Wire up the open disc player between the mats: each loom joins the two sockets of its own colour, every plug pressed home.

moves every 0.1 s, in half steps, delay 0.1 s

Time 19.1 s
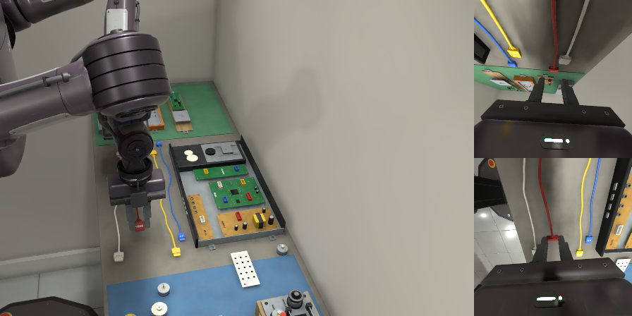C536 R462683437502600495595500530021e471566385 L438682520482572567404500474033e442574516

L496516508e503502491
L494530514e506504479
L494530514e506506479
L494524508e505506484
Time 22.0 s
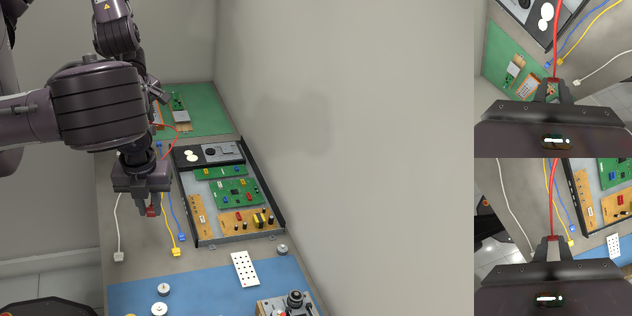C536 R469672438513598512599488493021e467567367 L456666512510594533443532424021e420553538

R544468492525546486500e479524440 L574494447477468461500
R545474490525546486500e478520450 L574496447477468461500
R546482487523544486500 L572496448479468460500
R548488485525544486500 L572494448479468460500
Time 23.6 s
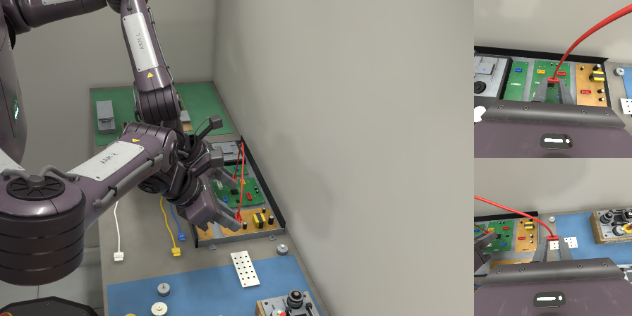C536 R513663424568571519527500404021e455587339 L512679474568571520528500404021e444579514

hold
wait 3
R497496503 L497498503
hold
hold
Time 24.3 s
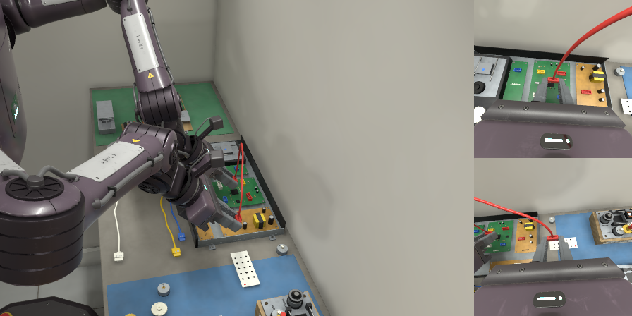C536 R513663424568571519527500404021e455587339 L512679475568571520528500404021e444580514

hold
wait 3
L521502493
L543506484
L543508484
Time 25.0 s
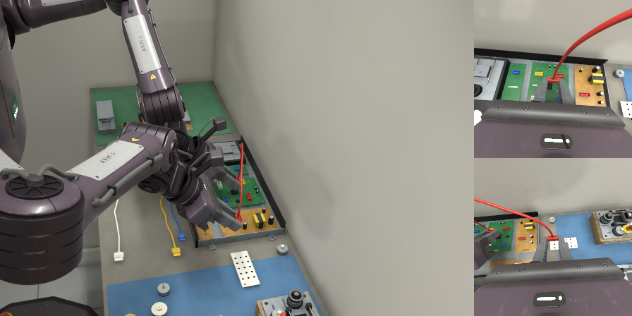C536 R513663424568571519527500404021e455587339 L515679474568571520528500404021e444581513

L528508489e505530496
L511510496
L501512502
L499506503
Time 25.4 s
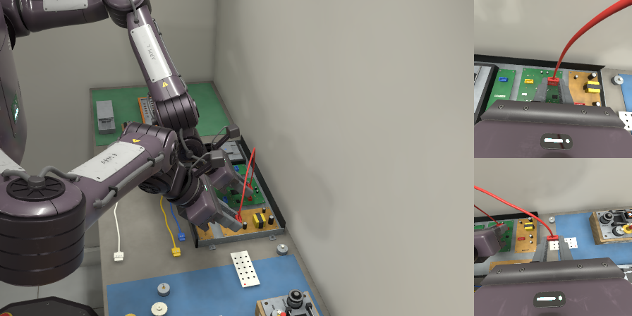C536 R513663424568571519527500404021e455587339 L521682471568571520528500404021e446586511

hold
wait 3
L496498501
L496500501
L498504501
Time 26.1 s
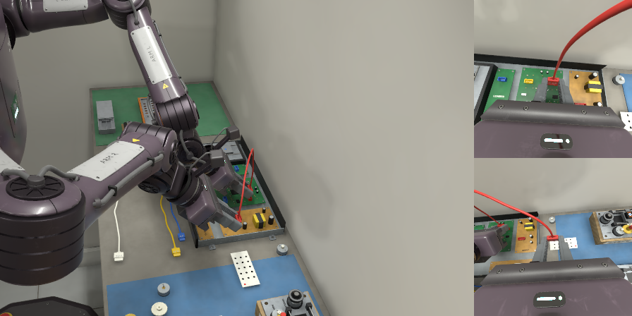C536 R513663424568571519527500404021e455587339 L521683471568571520527500404021e446587510

L498506501
L498506501
L496508501
L496512501
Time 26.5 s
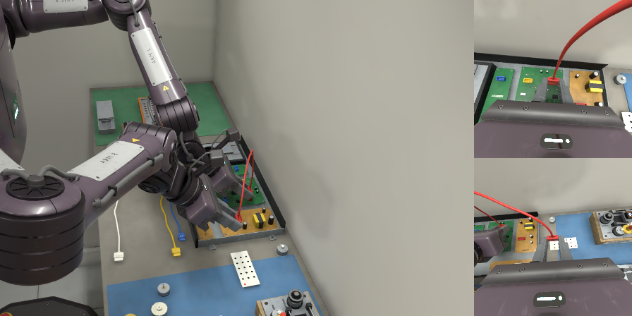C536 R513663424568571519527500404021e455587339 L521684471568571520528500404021e446588510

L496516501
L496522501e499522504
L496522501e502526506
Le499516504
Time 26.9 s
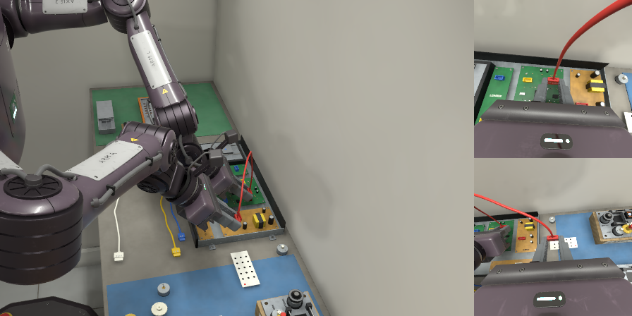C536 R512663424568571519527500404021e455587339 L521685471569570520528500404021e446590510

hold
hold
hold
L496506501
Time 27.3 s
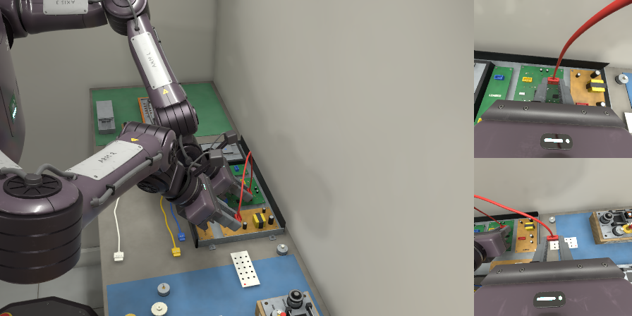C536 R512663424568571519527500404021e455587339 L521685471569569520528500404021e446591511

L496496501
hold
hold
hold
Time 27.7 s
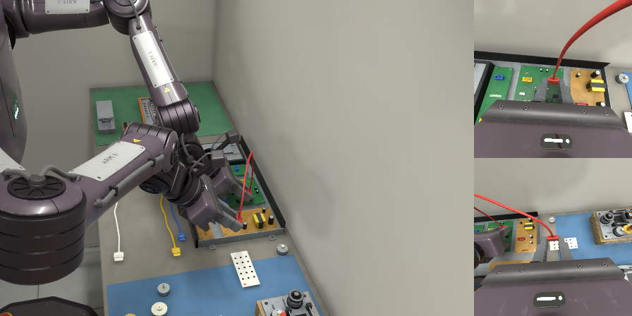C536 R513663424568571519527500404021e455587339 L521685471568571519527500404021e446590512

hold
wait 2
L496494501500500500510
L496494501500500500508
hold
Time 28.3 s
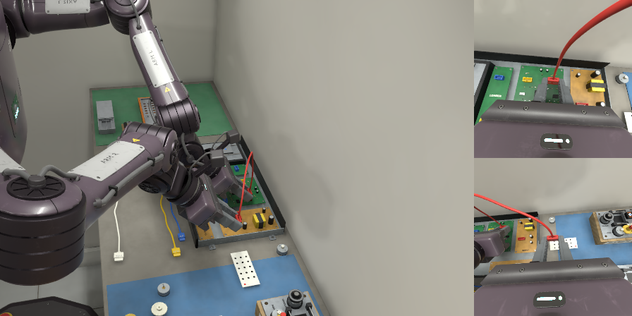C536 R513663424568571519527500404021e455587339 L521685471568571519527500404021e446590512

hold
L494498500
L482484497
L467464496500502500497
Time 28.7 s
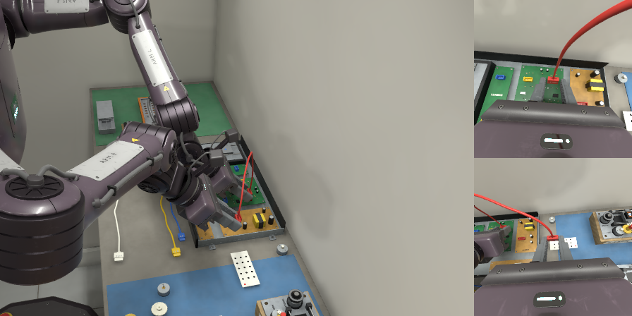C536 R513663424568571519527500404021e455587339 L520684471568571520528500404029e446590512

L449446512507510502500
L436440535513520507494e477436545
L431444562520528510500
L433450580525534513495
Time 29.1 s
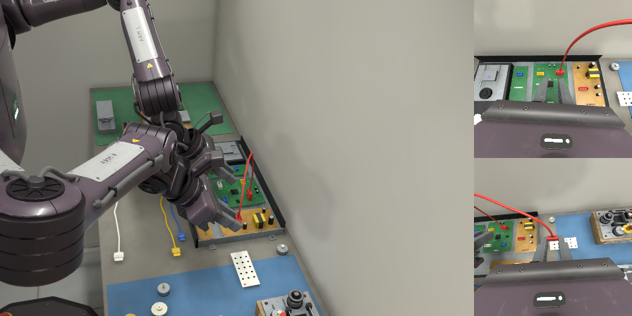C536 R513663424568571519527500404021e455587339 L509673475568572517517507402020e443580518

L435456588528538514500
L433462586528540516497
L434472582528542516500e425476595
R495500506 L437482579531544518500e422510604
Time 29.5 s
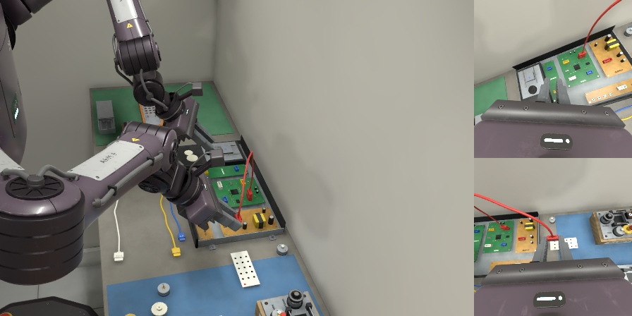C536 R513663424568571519527500404021e455587339 L495664494564576513486528405012e430565537

R493508530 L443494577533546519500e421528596
R488518556e555486567 L444502576535550518500e418540587
R484532581e574488600 L444506576535550518500e415542577
R480544595 L442508575535550518500e416544565
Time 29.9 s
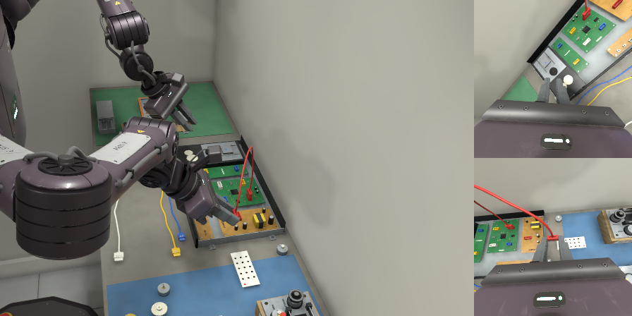C536 R511666432568571519527500404021e461585346 L483663510558581511450545426012e412570558

R481550573 L443508573535550518500e414548554
R487550540 L445508570535548518500e419546542
R492538515 L452504555528540516500e432540530
R495522506 L466500538521530512500e455528516
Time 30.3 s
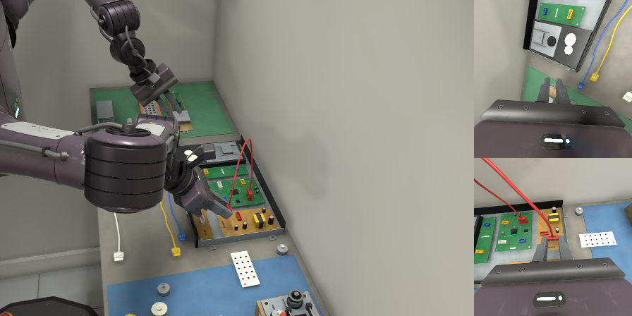C536 R509677446568571519527499404021e473588365 L471665526551585512423551462012e392580571

L480500523514520506500
L490502514509510503500
L495500506
hold
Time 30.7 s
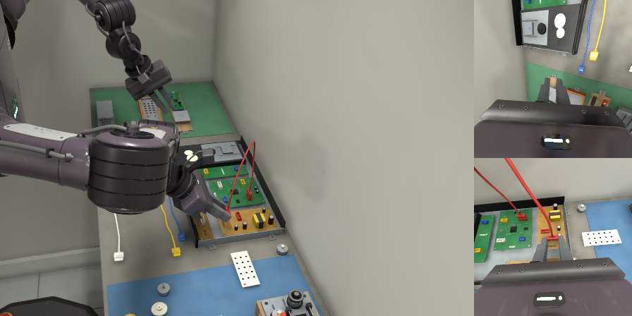C536 R508679446568571519527500404021e474590367 L467665531548586514417550477012e384584573

L497498499500500500500
hold
hold
hold
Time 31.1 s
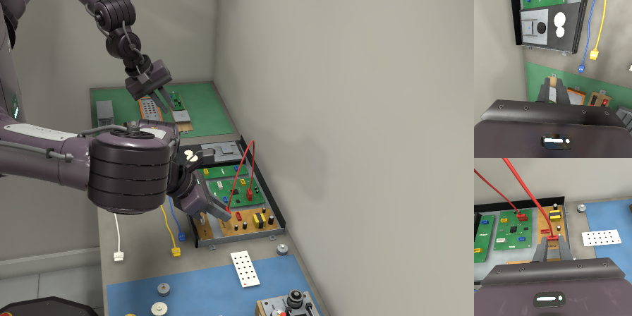C536 R508679446568571519527500404021e474590367 L467665532548586514417550477012e384584573

hold
R499500498 L499498496
R501500496 L501498496
hold
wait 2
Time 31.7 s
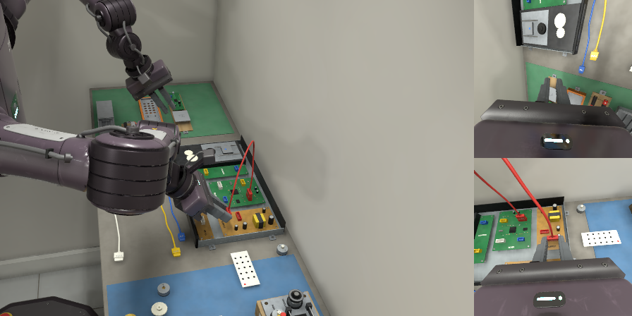C536 R509679446568571519527500404021e473590367 L467665531548586514417550477012e384584573

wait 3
R514504519
R528508535
R528510535
R521510525 L497500499
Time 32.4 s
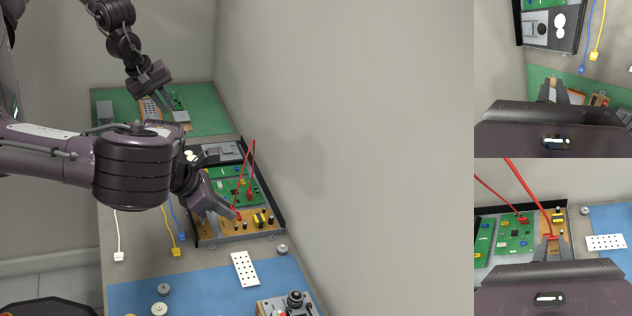C536 R512680450568571519527500404021e475591371 L467665531548586514417550477012e384584573

R510510512
R501510502 L497498497
R497506497
hold
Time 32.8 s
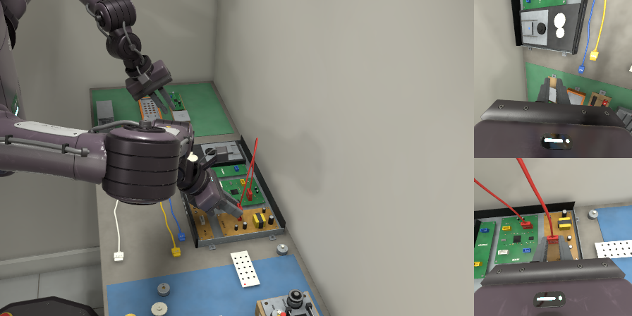C536 R515683454568571519527500404021e476592374 L467665531548586514417550477012e384584573

R497500499
hold
hold
R499500498
R499504498
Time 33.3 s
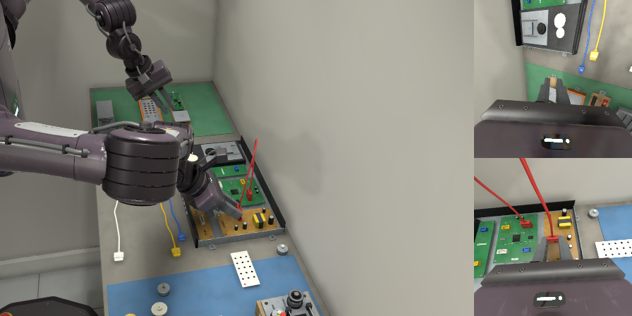C536 R515683454568571519527500404021e476593374 L467666531548586514417550477012e384584573

R499506498
R497508499
R497510499
R497514499
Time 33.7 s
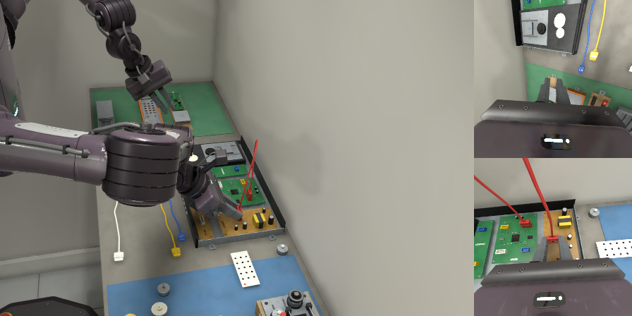C536 R515684454569570519527500404021e476593375 L467665531548586514417550477012e384584573

R497520499
R499522498
hold
hold
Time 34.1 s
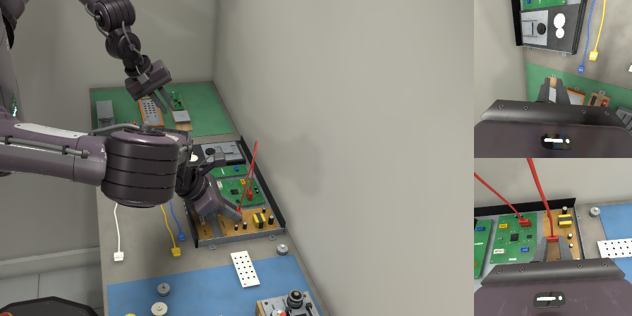C536 R515685454570569520527500404021e476594375 L467665531548586514417550477012e385584573

hold
R497506499
R497498499
R497496499
hold
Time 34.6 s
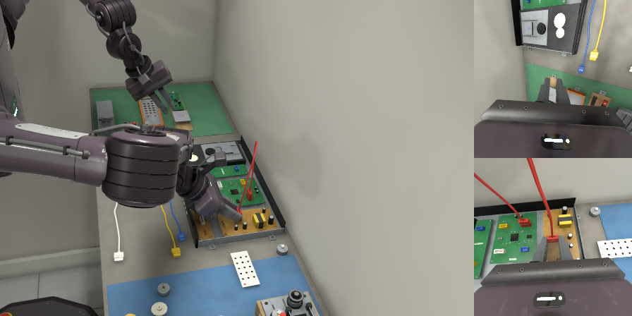C536 R515685454569570519527500404021e476594375 L467666531548587514417550477012e385584573

hold
hold
R497496499499500498510
R497496499499500498508
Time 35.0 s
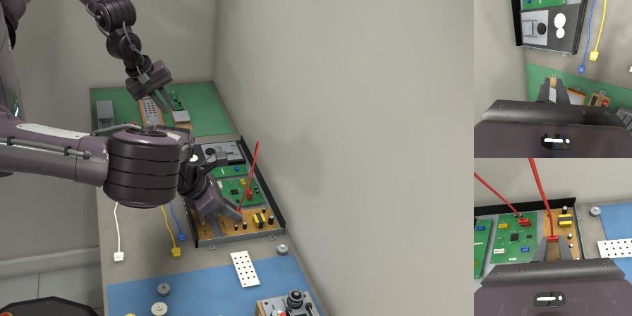C536 R515685454568571519527500404021e476594375 L467665531548586514417550477012e384584573

hold
hold
hold
hold
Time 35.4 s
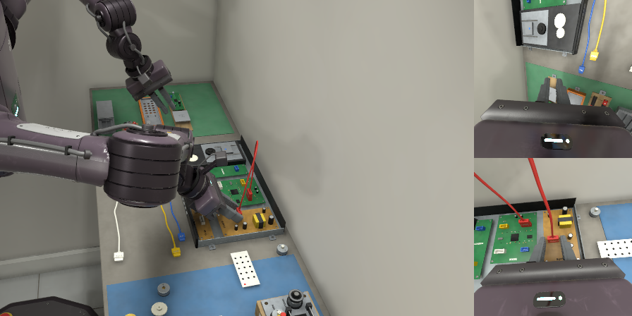C536 R515685454569570519527500404029e476594375 L467665531548586514417550477012e384584573

R497496497
R483480493
R467462487500498500496e496478489
R457444482492488501500e491466480
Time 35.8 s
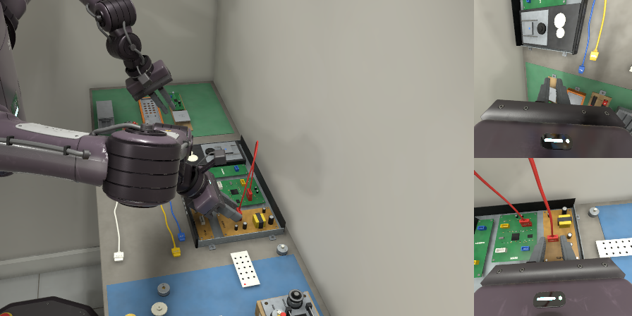C536 R514683453569570519527499404029e476593374 L467666531548587514417550477012e384584573

R455434478479474498492e488456476
R461434477468462498500e483448472
R469440476461452498495e477444467
R473454475460448498500
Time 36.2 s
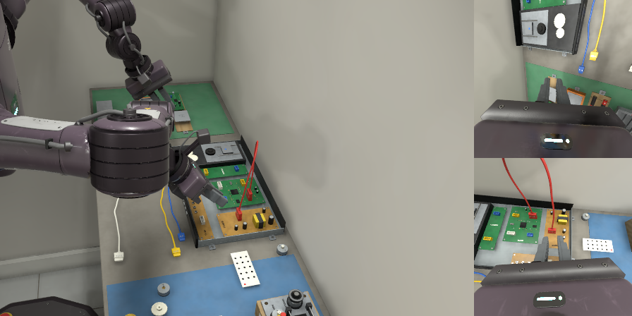C536 R505670449566573521544486411017e473584369 L467665531548586514417550477012e384584573

R475470474458448499500 L499500496503500503503
R478486478457448497500 L494514494514496517500
R482496483459448496500 L486530490527490531506
R484504482460448498500 L487536485533488538500e656456423
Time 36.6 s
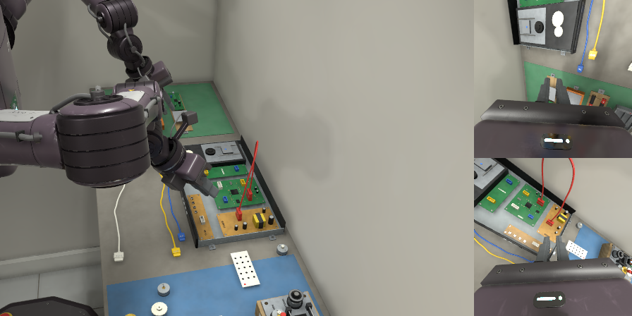C536 R499663444558578522573461444012e468575362 L466667531543588518414547478012e391582571

R485508480460448498500 L486534483533488538508e648456398
R481506479460448498500 L483530486533488538500e632462380
R477504482460450498500 L481528487535490537503e616476369
R481504485468458498500 L481528487533490538500e601496361
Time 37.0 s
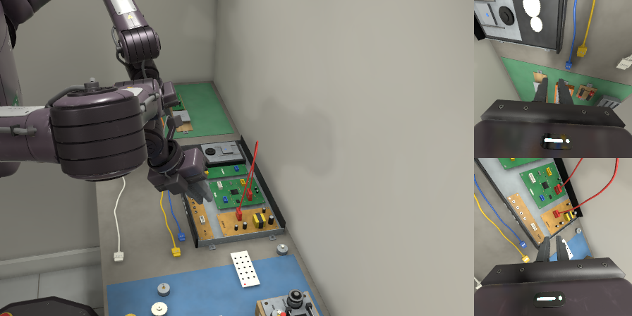C536 R496665440551584518586450491012e467572362 L464675528515589543406526479020e422572550

R488504489477470499500 L483526486533490538500e584512360
R494502494485482499500 L488520487526492529500e559520381
R495500497491490499500 L491514490519494521500e537520411
R494498500496494499500 L492510494511496513500e521516441
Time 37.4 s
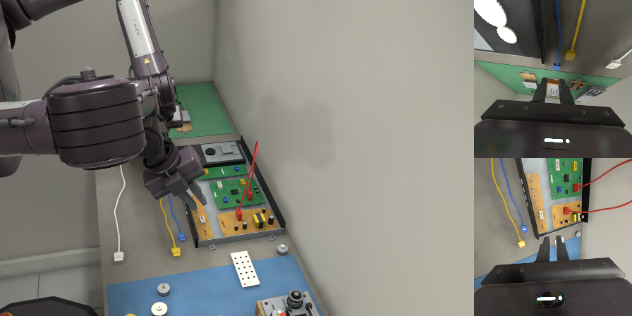C536 R494666438548586514584450521012e467570364 L461681525488577563403506475023e440573522

L493506498504498507500e511508463
L496502499
L498498501500500500500
hold
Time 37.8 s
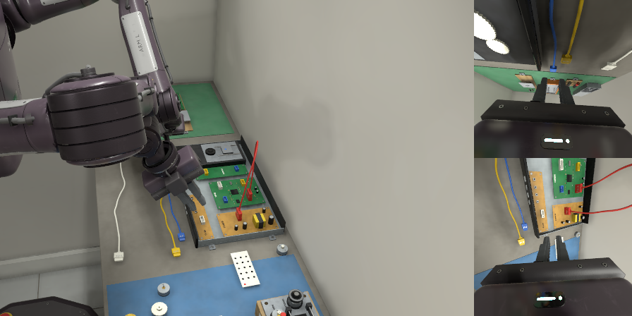C536 R493665437548586514583450524012e467569364 L460682524482572567404500473023e443575513

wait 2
R498498501
L497500503
L495500504
L495500504
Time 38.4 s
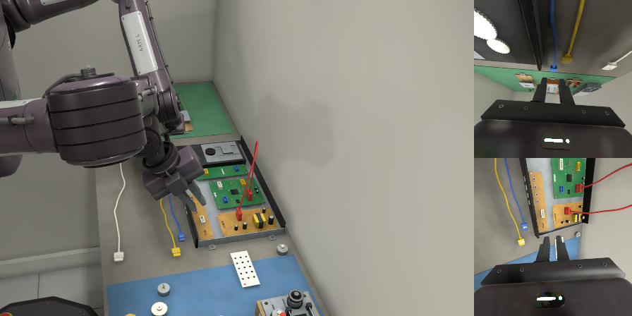C536 R493666437548587514583450524012e467569364 L460682525482572567404500473023e443575513

hold
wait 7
R497498503
hold
hold
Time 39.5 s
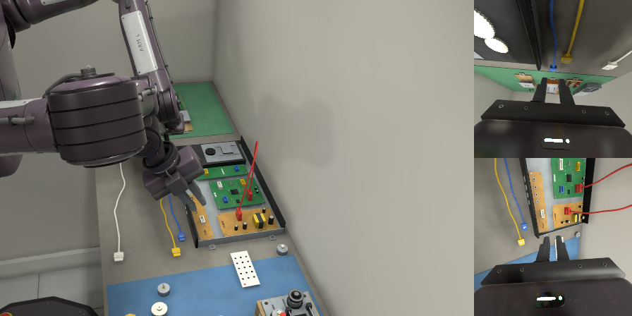C536 R493665438548587514583450524012e467569364 L460682525482572567404500473023e443575514

hold
L497516505e505508484
L498530507e508514472
L498530507500498500500e509518481
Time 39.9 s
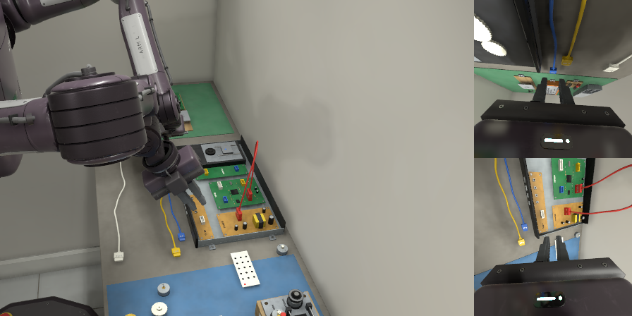C536 R493665438548587514583450524012e467569364 L460685526482572567404500473023e443575513

L497524505
L499518503500500500500
L497512503
hold
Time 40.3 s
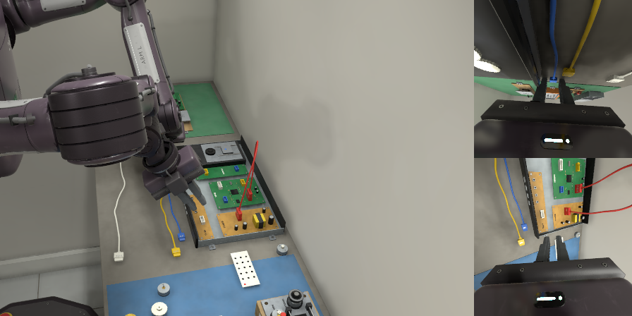C536 R493665438548587514583450524012e467569364 L460690526481572567404500473023e444578510

R496498501
L499502503500500500477
hold
hold
hold
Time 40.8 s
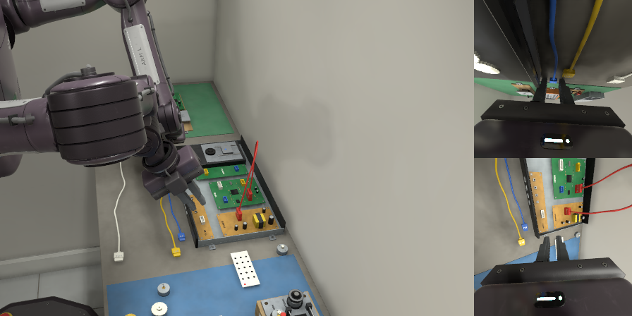C536 R493665438548586514583450524012e467569364 L460690526481572567404500473020e445579510

hold
hold
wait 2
L497488503497500499500
R497502503496502501500 L497476503493500498500
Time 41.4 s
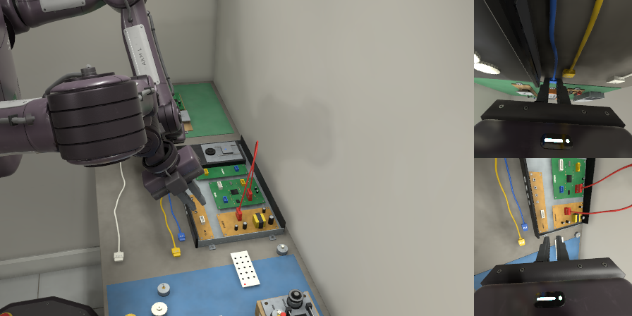C536 R493665438548587514583450524012e467569364 L460690526481572567404500473013e445579510

R489514506479506507500 L498478501477500493500
R480528510462508512500 L497488497461500489500
R476534516452510515500e522492655 L497494497451500486500e443468623
R476534516450512514500e502490665 L498494494450500487500e429494640
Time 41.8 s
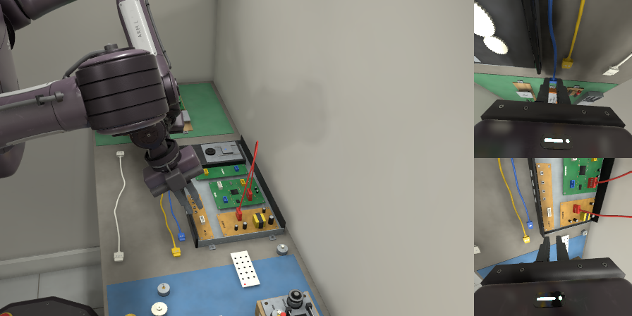C536 R491670439542590494587461529012e471568379 L460686526486585551404500473013e439570522

R476532512452512513500e482494663 L499490492451500486500e418516637
R475530508452512515500e468506657 L501488489453500485500e412530625
R477528507452512515500e461528649 L499488492461500489500e421536596
R478526509454510515500e462554632 L500490494472498492500e441536565
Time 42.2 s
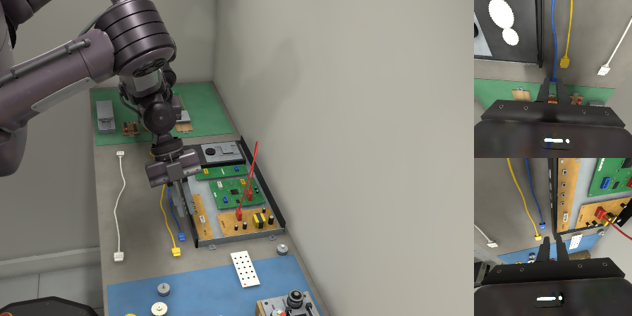C536 R486677442530585457593483531012e468567414 L460684524496598517404500473013e421572551

R483522505462508512500 L500494494484498495500e463528537
R487516504473506508500 L500498494491500497500
R492508501487502504500 L498498494
R495502497496500501500
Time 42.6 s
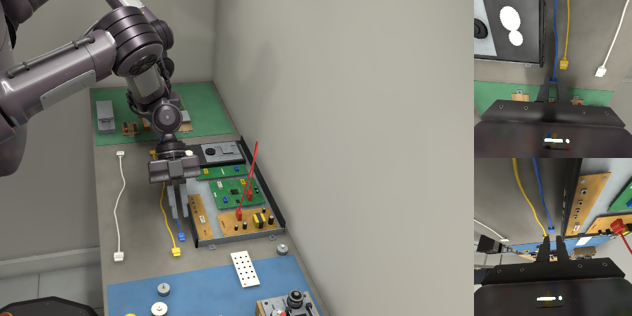C536 R483682444520574436596498528012e461578436 L460683524499600505404500473013e412578561

hold
hold
hold
hold
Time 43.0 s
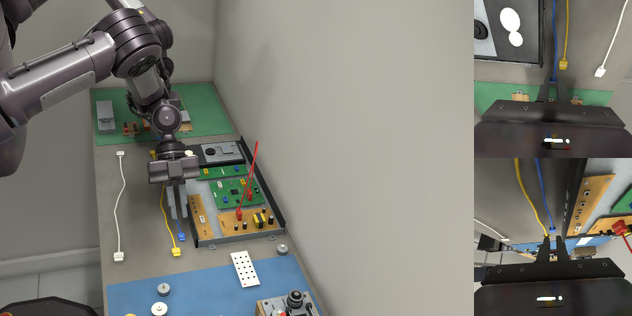C536 R483682444520573435596499528012e460579437 L460683524499600505404500473013e411578561

hold
R501498496 L499498496
R500498494
L501498496
hold
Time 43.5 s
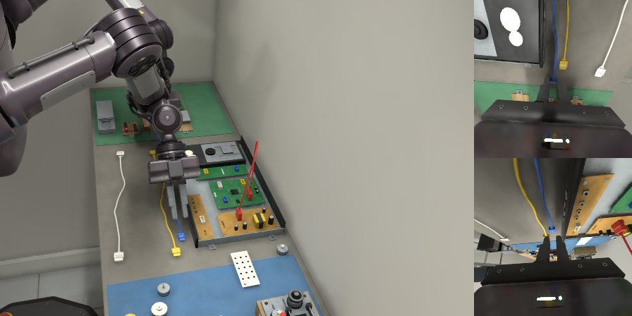C536 R483682443520573435596499528012e460579437 L460683524499600505404500473013e411577561

hold
hold
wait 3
R500516494
R501532491
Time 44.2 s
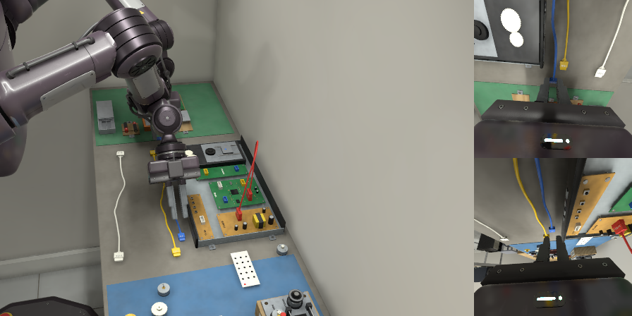C536 R483682443520573435596499528012e460579437 L460683523499600505404500473013e412578561

R499534492
R500524494
R498518494
R499512496
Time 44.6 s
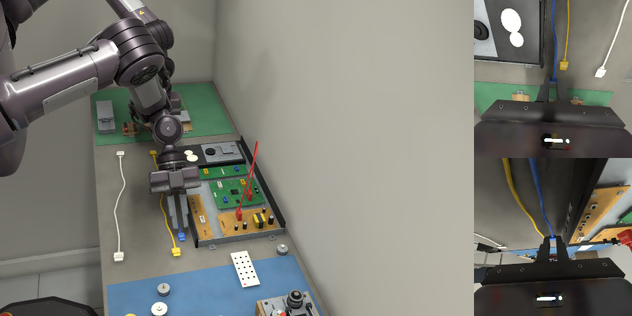C536 R483688442520573435596499528012e461583438 L461683523499600505404500473013e412578561

R494506495
R490502495
R485502492
R483502493
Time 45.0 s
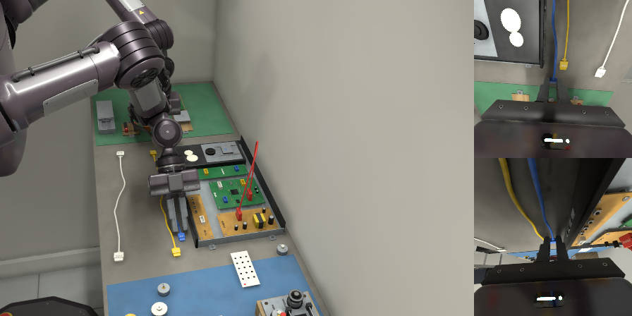C536 R483690442521573435596498529011e461584438 L460683523499600505404500473013e412577561

R485502492 L497498497
R490502495501500502512
R497502497
R503502497
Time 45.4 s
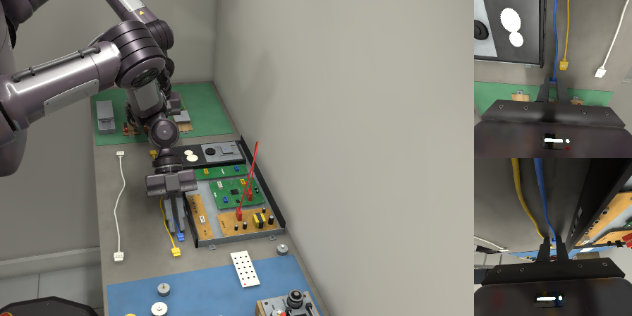C536 R482690442521573435596498529011e461584437 L460683523499600505404500473013e412578561

R503502495
R499502490
R501502483
R503504476
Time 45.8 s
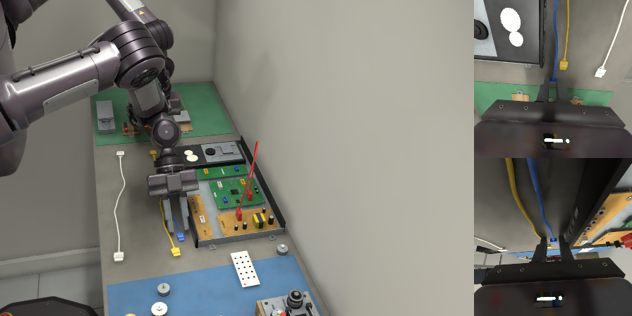C536 R482690442521573435596498529023e462584437 L460683524499600505404500473013e412578561

R505504475
R503504478497500499477
R503504482
R502504487500500500500
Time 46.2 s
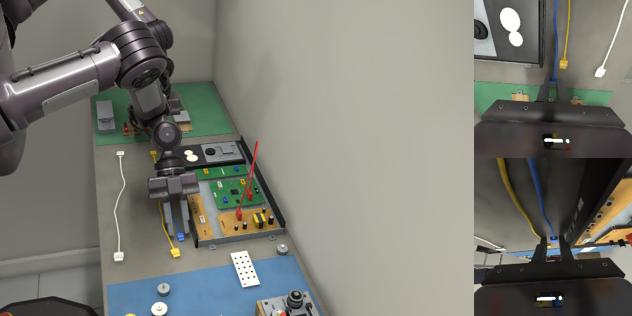C536 R483690439520573435596499528023e463583435 L460683523499600505404500473013e412578561

hold
hold
R501504496
hold
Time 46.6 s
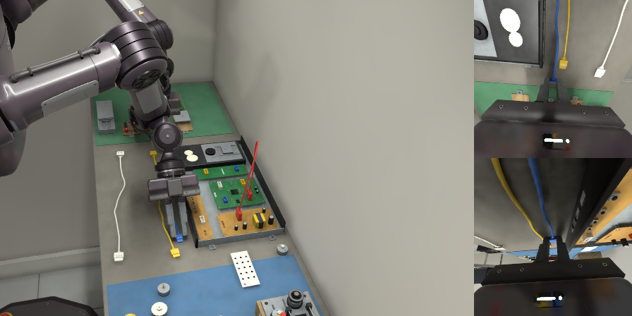C536 R483690438520573435596499528013e463583435 L460683523499600505404501473013e412578561

hold
R499488498503502497500e496486501
R499470498507506496500
R500452500520516490500
